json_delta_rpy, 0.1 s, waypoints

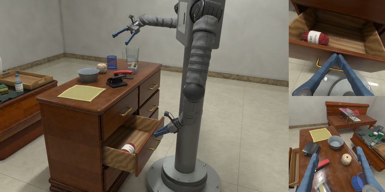R 461 -409 652, 70 50 -51, 68 -69 26, 124. L 231 78 134, 70 -33 -64, -41 -91 2, 0. Camera 426 1413 956, -8 -92 -38, -100 7 2

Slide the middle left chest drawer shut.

{"left": {"position": {"x": 68.8, "y": -33.3, "z": 1.8}, "rotation": {"roll": -0.5, "pitch": -0.5, "yaw": 0.4}}}
